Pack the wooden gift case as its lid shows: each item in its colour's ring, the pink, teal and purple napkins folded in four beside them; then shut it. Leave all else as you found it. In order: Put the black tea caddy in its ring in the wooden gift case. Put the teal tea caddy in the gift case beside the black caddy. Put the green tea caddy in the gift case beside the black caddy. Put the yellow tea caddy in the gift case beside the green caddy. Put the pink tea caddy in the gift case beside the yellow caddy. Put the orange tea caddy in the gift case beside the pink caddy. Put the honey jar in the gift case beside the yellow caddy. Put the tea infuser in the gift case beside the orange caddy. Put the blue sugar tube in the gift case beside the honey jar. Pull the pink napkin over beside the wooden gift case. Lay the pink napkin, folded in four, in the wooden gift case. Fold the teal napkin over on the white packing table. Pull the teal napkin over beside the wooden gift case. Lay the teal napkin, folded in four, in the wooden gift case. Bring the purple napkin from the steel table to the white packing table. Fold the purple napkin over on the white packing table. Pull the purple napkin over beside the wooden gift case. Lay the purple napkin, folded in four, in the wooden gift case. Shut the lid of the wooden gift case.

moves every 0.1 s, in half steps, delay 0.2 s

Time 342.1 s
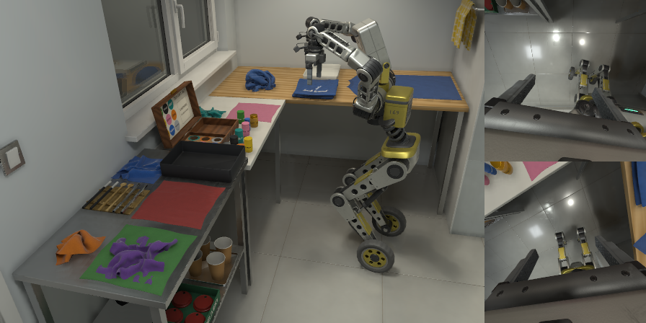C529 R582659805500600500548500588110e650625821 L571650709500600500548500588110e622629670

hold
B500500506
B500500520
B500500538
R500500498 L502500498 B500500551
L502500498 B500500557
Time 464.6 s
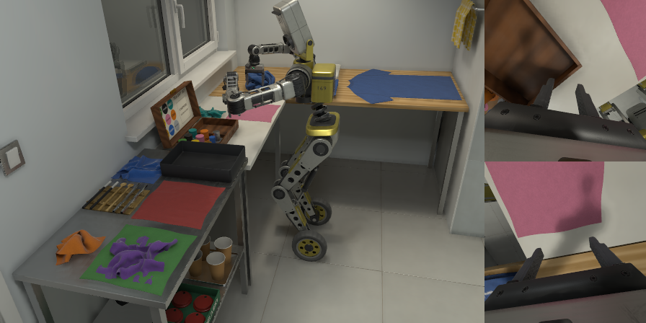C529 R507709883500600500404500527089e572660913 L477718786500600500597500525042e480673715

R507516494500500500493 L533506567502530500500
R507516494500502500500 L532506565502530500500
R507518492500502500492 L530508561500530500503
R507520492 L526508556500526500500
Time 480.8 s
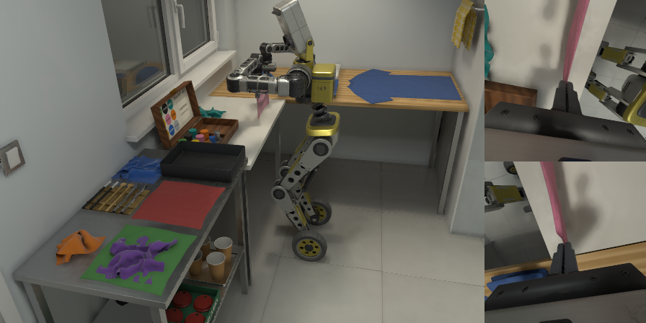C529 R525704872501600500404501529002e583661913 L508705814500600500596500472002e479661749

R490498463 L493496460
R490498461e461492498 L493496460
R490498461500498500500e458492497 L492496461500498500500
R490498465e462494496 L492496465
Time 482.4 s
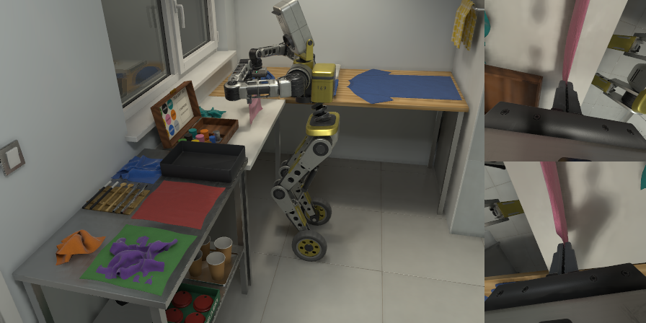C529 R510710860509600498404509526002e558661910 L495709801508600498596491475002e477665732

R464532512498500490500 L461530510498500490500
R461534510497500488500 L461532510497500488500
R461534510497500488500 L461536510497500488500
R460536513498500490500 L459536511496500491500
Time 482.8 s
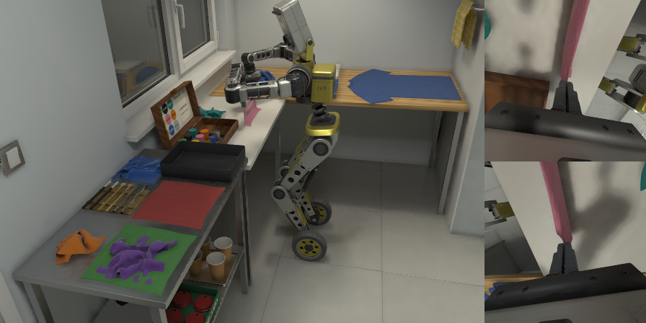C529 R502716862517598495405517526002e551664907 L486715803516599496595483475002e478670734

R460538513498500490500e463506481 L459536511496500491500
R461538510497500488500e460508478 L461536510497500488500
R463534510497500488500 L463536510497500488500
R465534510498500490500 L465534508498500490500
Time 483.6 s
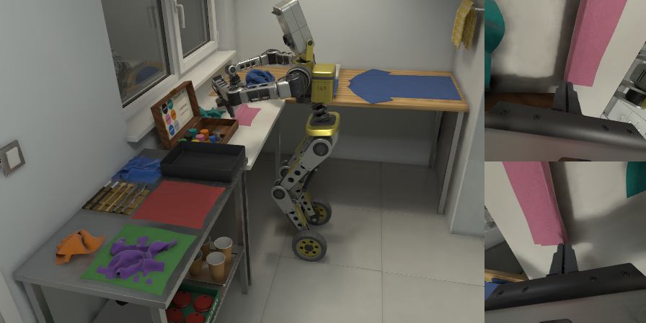C529 R486731866534594491410535525002e534670896 L470731808533594492591466475002e480677746

R479518507498500492500 L479518505499500494500
R481516506499500494500 L479518507498500492500
R483516506499500494500 L481516506496500493500
R487512505 L486512503
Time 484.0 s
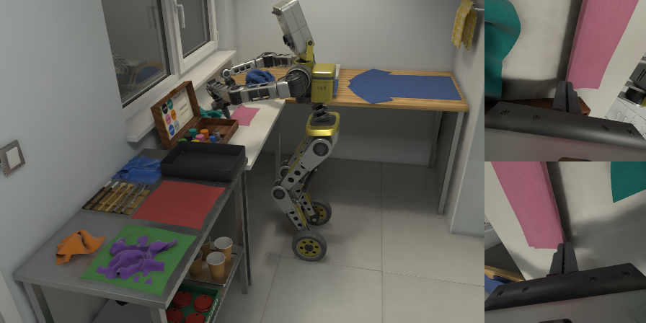C529 R481736868539592489412540524002e529673891 L465735809539592490589460476002e482678754

R490508502499500496500 L492508502500500498500
hold
hold
hold
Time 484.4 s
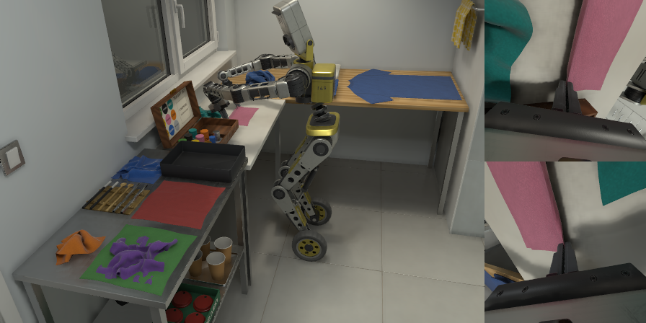C529 R479738868542590488413543524002e526674887 L463737810541591489588458476002e484678759

R497498503500500500511 L494498501500500500511
R491498504500500500524 L490498502500500500524
R486496503 L486496503
R482494504500500502500 L485496505
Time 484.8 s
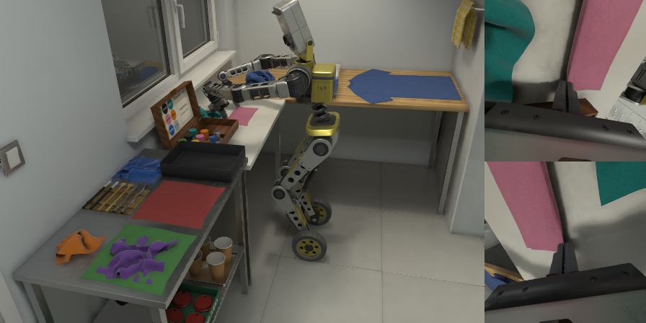C529 R478737869542590488413543524025e525674887 L462737810541591489588458476026e485678760

R482494504501500504500 L483496506500500502500
R483494506 L483494506501500504500
R485492505501498506500 L484492503501500506500
R486490503504500509503 L486490503502500510503
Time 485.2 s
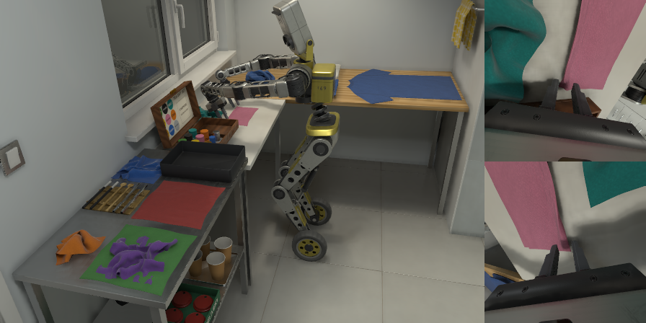C529 R474736870540591489412541524026e523674884 L458736811540591490588459476026e487676766

R494482501505500511500 L492482502503500512500
R500472500503500514500 L498472500503500514500
R502464500504500518500 L502462500506500517500e473478440
R502460500504500520505 L502458500506500517505
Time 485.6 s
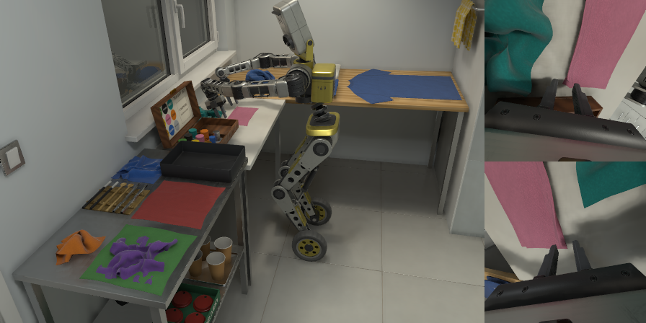C529 R473732870532594491409533525029e525671888 L457732811532594491591467476029e484674760

R502466500503500516500 L503466497505500513500
R500474500502500510500e511480514 L502476500504500509500
L500488500501500506500
R500496500
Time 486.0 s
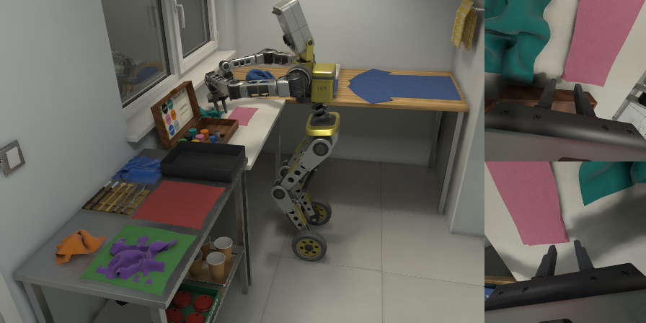C529 R473725870521598494406521525034e531666894 L457724811521598495594479475034e480670750

R502500500500500500500
hold
R500500500
hold
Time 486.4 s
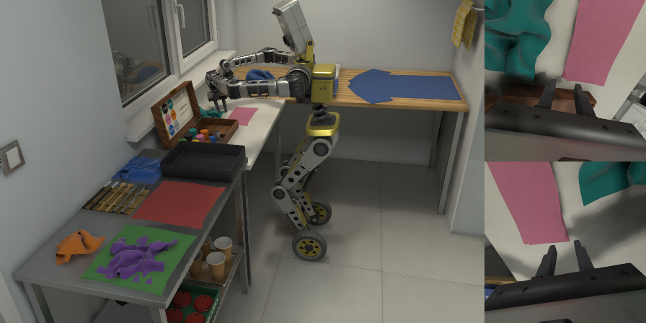C529 R473724870520598494406521525034e531666894 L457724811520598495595480475034e480669750

R498500500500498500500 L504500499500496500500
R496500501500494500503 L510500498502494500503
R494498499498490502500 L518498498502490502500
R491498496497486505500 L524498497503484503500
R491498496497480505500 L532498497505478503500
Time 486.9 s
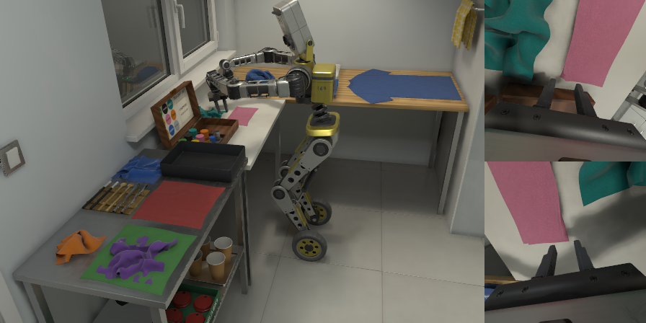C529 R472724870520598495405521522037e530666894 L459724811520598496595480478037e479670747

R489498494497476505500 L538498496505474503500
R486498491497474505500 L543498499505472503500
R486498491495472507503 L547498500505470505503e496498464
R485498489493470508500 L547496502505468505500e498498470
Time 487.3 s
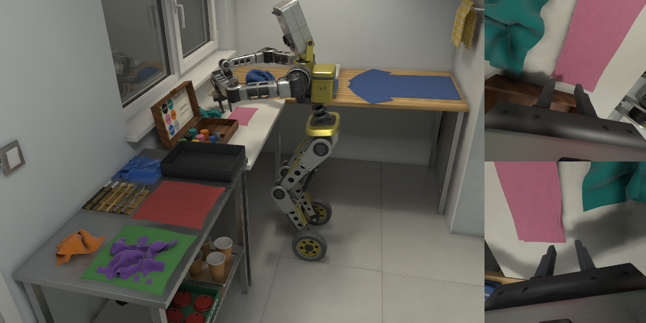C529 R470724869517598495402518506037e529666892 L466723810517599502598483494037e478672739

R484496485493468506500 L548496504505466505500
R486498481495466505500 L547498508505466505500
R487498478495466505500 L545498511503466505500
R487498478493468504500 L543498511503466505500
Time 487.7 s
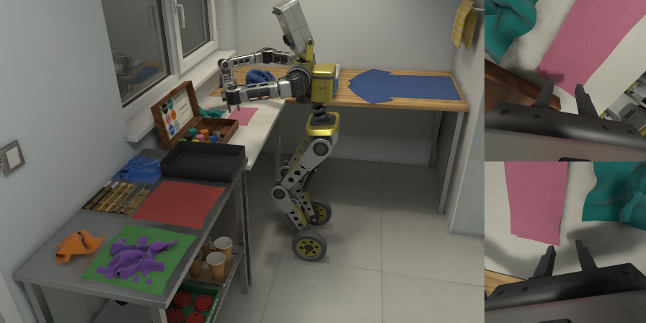C529 R467723866514599494402513482040e527666891 L477722811511599510598488518040e478672734

R489498478495468503500 L540498514503466505503
R491498477495470503503 L536500515501468506500
R491498479495472503500 L532500516501470504500
R493500477497472503500 L526500517501472504500
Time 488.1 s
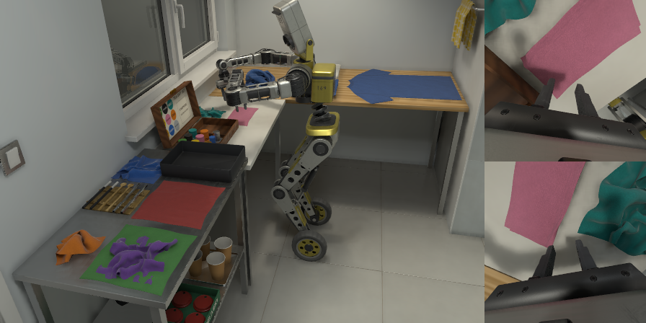C529 R464723861513599494410509457040e525666888 L486722814503599514590492543043e478672735

R494500475498472502500 L522502518498474502500
R496502474496472501500 L521502520498472502500e503492532
R500504471496472501500 L517502523499470504503
R502504471496470501503 L516504525499470504500
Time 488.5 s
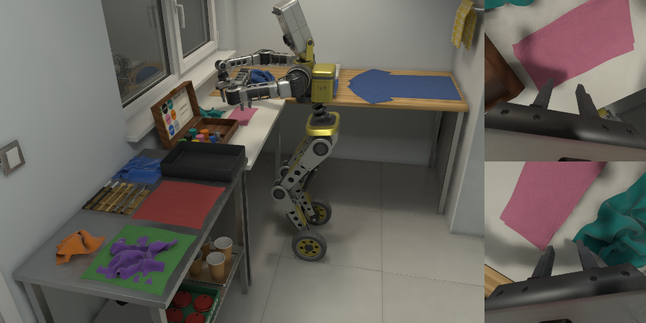C529 R463722855512599493421506439043e523667885 L492722818497599514579494561043e478672741

R504504471497468503500e492498492 L514504526498468502500
R506506470498470500500e496498493 L509506525500468502500
R510508471498472500500e494500493 L507508523500470502500
R512508471496472501500 L503508522498472502500
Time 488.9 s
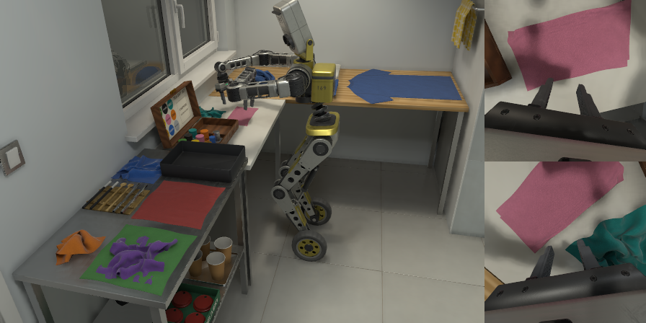C529 R463723849513599494438503422046e521667883 L495723823491599511562497578046e480672749

R513508475496472501500 L501508522498472502503
R513510477498474500503 L500510518498474502500
R514510479498476500500 L497510515498478502500
R513510483498480498500 L495510513498482502500
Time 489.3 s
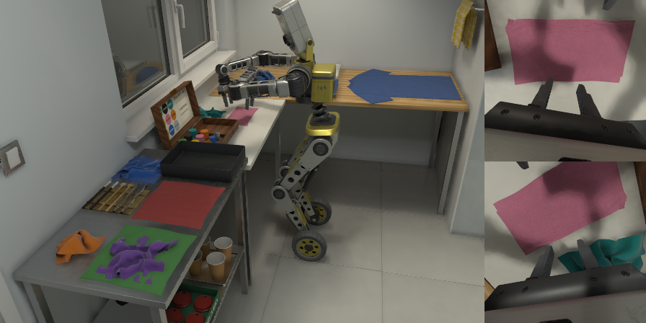C529 R466725843514599495456501410048e521668882 L496725828487599508543498590049e482673755

R514512487498484498500 L494512511498484502500
R512512491498488500500 L496512509500488500500
R509514494500492500500 L495512507500492500500
R507518494500496500500 L493518506500494500500
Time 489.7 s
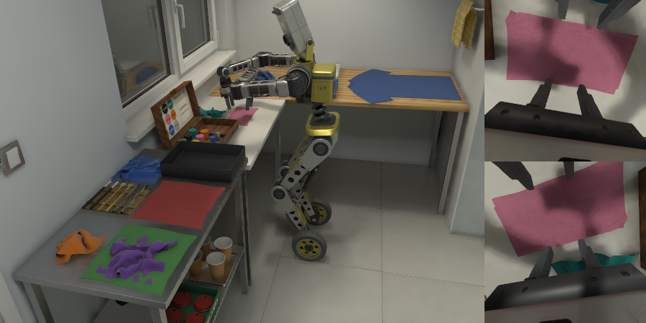C529 R469728839515599495470500405049e521670882 L495727831485599504530500595049e484674759

R505526497500496500500 L495526503
R506532499 L494532501500498500500
R503534497 L494534501
R503528497 L497528503
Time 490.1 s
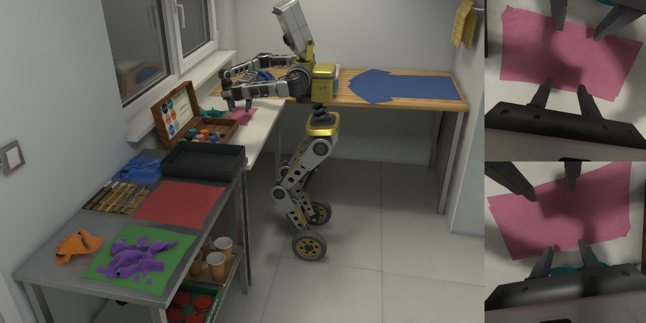C529 R471733839515599496473500404049e521672882 L493732832485599504527500596049e484677760

R502520500 L498520500
R502510502 L500510500
R500504500
L500500500
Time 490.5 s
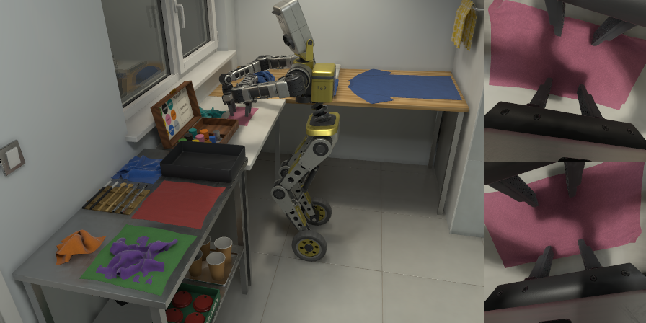C529 R471738838515599496473500404049e521675882 L493738832485599504526500596049e485679760

R500500500
hold
R500502500 L500504500
R500506500 L498508500
L498508500500498500500
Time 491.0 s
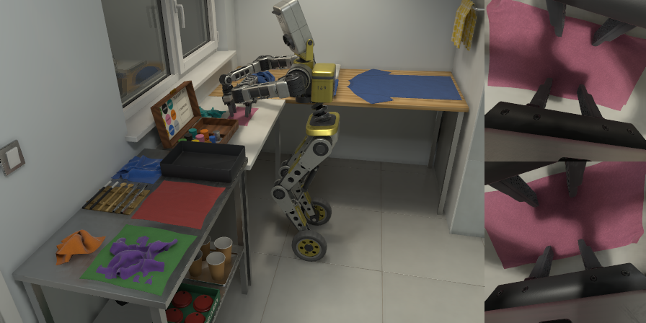C529 R471738838515599496473500404049e521675882 L493738832485599504526500596049e485680760

R502504500 L498508500
R502504500 L500508500
R500506500 L500510500
L498512500
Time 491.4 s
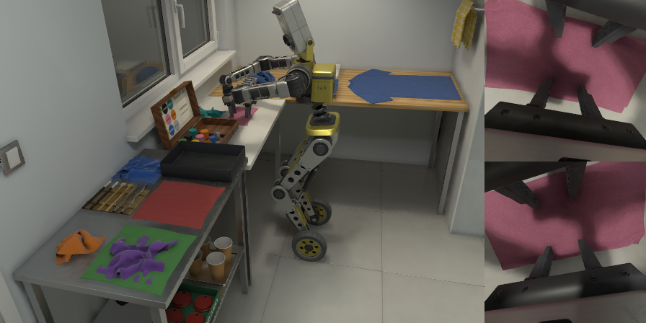C529 R471739838515599496473500404049e521675882 L492739832485599504526500597049e485680760

R502508500
L500510500
R502510500500498498494 L500510500500500500494
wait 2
R500508502 L500508498
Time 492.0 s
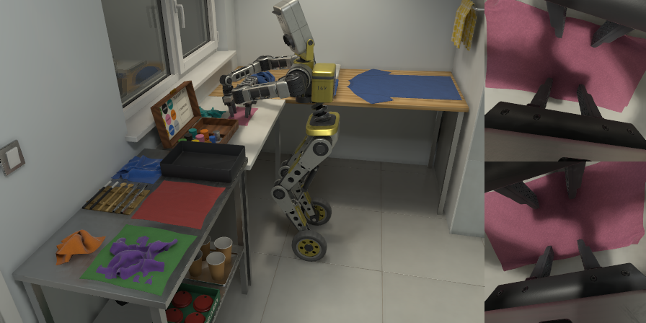C529 R471739838515599496474500403043e521675882 L492739833485599504526500597043e485680760

R500508502500500498494 L500510498500500500493
hold
R502508502500500500493 L500510498500500498494
hold
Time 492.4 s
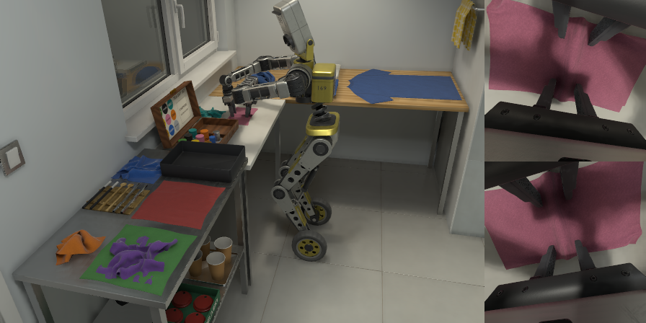C529 R471739838515599496474500403037e521675882 L492739832484599505526500597036e485680760

R500508500500500498494 L500508498500500500494
hold
R500510500500500500493 L500510500500500498493
hold
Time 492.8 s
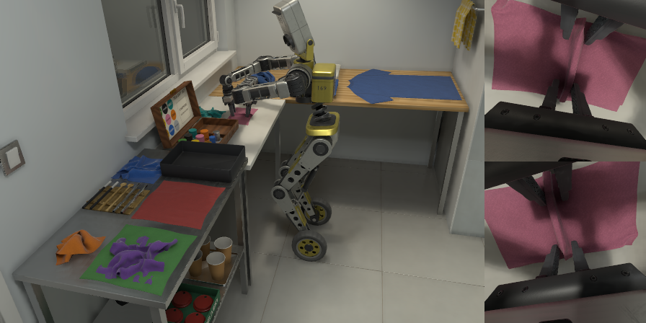C529 R471739838515599496474500403024e521675882 L492739832484599505526499597025e485680760

R500508502500502498494 L500510500498500500494
hold
R500508502500500498496 L500510498500500500495
hold
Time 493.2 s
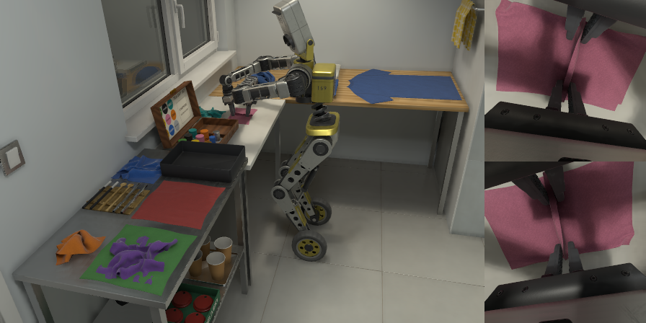C529 R471739838515599496474500404012e521675882 L492739832484599504526500597013e485680760

R500510502502500500495 L500512498
hold
R500508502
hold
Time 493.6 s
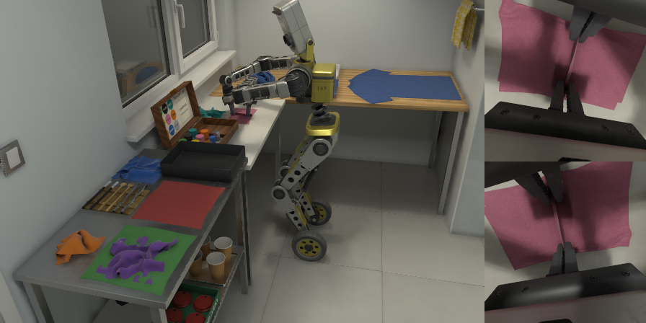C529 R471739838515599496474500403002e521675882 L492739832484599505526500597008e485680760

hold
R500510502 L502510498
hold
hold
hold
R500508502 L500512500
hold
hold
R500510502 L502510498
hold
hold
hold
L500512498
hold
hold
R500508502
hold
R500510502 L502510498
hold
hold
L500512498
hold
R500508502
hold
R500510502 L502510498
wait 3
L500512498
hold
hold
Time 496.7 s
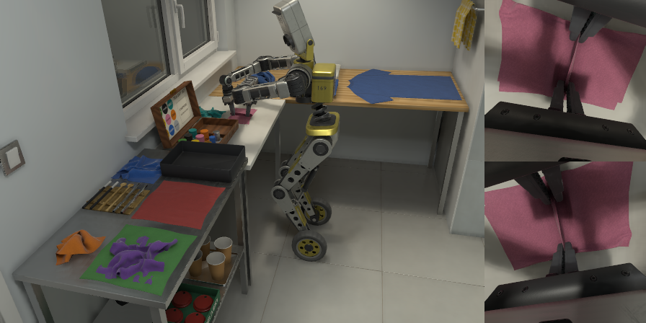C529 R471739838515599496474500403002e521675882 L492739832484599505526500597008e485680760

hold
R500508502 L502510498
hold
R500510502
L500512498
hold
hold
L502510498
hold
R500508502
L500512498
hold
R500510502
L502510498
hold
hold
L500512498
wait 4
R500506502 L502508498498500498500
R500504502 L502506498
R500500502500500498500 L502502498
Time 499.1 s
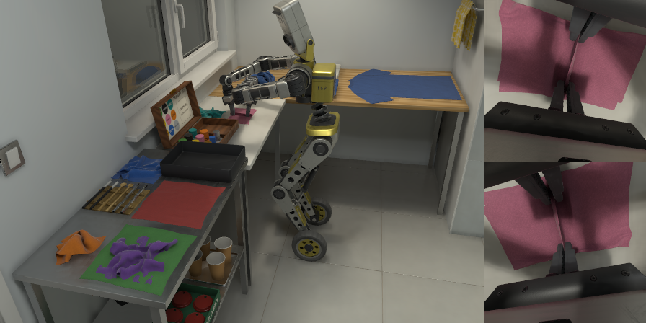C529 R471739838515599496474500403002e521675882 L492739832484599505526500597008e485681760

R500496502 L502496498500500498500
R498490500 L502490500
R498482500 L502484500500500498495
R500476500 L500478500
